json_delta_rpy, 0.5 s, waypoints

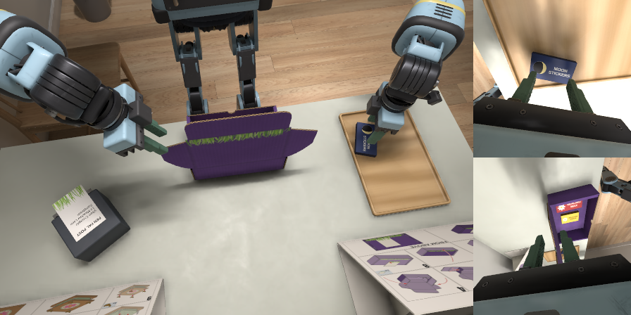R 502 -159 231, 0 42 -91, -100 1 1, 30. L 467 352 69, 0 -2 -100, 93 -36 0, 56. Base. Camera 820 -48 784, -42 5 -91, 16 99 -2

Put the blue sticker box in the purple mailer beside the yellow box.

{"right": {"position": {"x": 0.9, "y": 0.9, "z": -1.3}}, "left": {"position": {"x": 0.0, "y": 0.0, "z": -25.0}, "rotation": {"roll": 0.0, "pitch": 0.0, "yaw": 0.1}, "grip": 0.99}, "base": {"forward": -0.2, "left": -0.4, "turn_left": 0.0}}
